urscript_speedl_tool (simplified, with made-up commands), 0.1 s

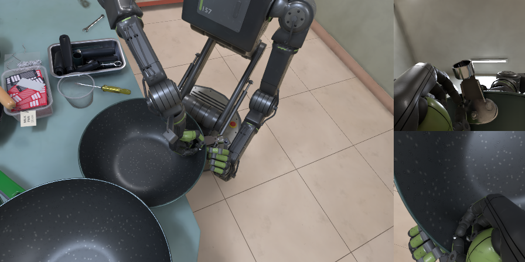R 117 667 367, 86 51 -1, -50 85 -15, 0, tips 18 35 106, 20 53 108, 7 44 64, -10 42 57, -22 42 51. L 121 665 362, -87 -50 -3, -48 82 31, 0, tips 18 -36 107, 19 -57 107, 6 -45 64, -10 -42 57, -22 -42 52. Camera 750, 13 83 54, 99 -16 0

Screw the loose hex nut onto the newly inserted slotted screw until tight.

right: speedl(in_tool([-0.004, 0.000, -0.001, -0.08, -0.04, 0.69]), a=5)
right: rq_move(254)
right: set_thumb([0.000, 0.000, 0.000])
right: set_index([0.000, 0.000, 0.000])
right: set_middle([0.000, 0.000, 0.000])
right: set_ring([0.000, 0.000, 0.000])
right: set_little([0.000, 0.000, 0.000])
left: speedl(in_tool([0.000, 0.000, 0.000, 0.00, 0.00, 0.00]), a=5)
left: rq_move(255)
left: set_thumb([0.000, 0.000, 0.000])
left: set_index([0.000, 0.000, 0.000])
left: set_middle([0.000, 0.000, 0.000])
left: set_ring([0.000, 0.000, 0.000])
left: set_little([0.000, 0.000, 0.000])
